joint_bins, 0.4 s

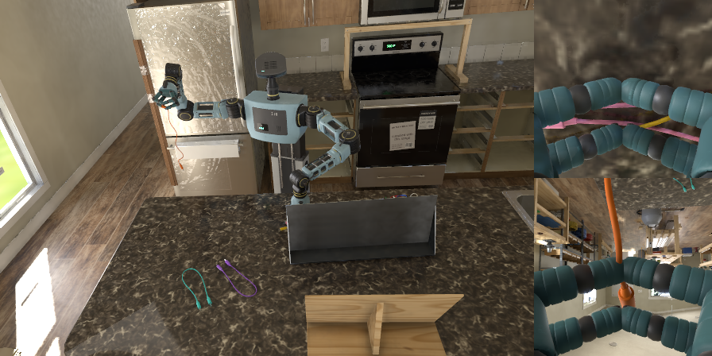R joints 79 68 -17 104 -95 99 103, 479 -365 485, 79 22 -58, -26 96 0, 0, tips 19 -4 108, 19 5 108, -19 4 105, -19 -6 105. L joints 81 61 -96 95 86 -77 -29, 478 309 13, -3 -2 -100, -44 90 0, 0, tips 19 5 109, 19 -7 109, -19 -6 109, -19 6 109. Torso joints 763. Base. Camera 1768 863 1146, -74 -41 -54, -43 90 -8

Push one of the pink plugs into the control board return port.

128 128 128 128 128 128 128 1 128 128 128 128 128 128 128 128 128 128 128 128 121 124 126 121 126 135 128 0 128 129 128 128 128 128 128 128 128 128 128 128 128 128 128 128
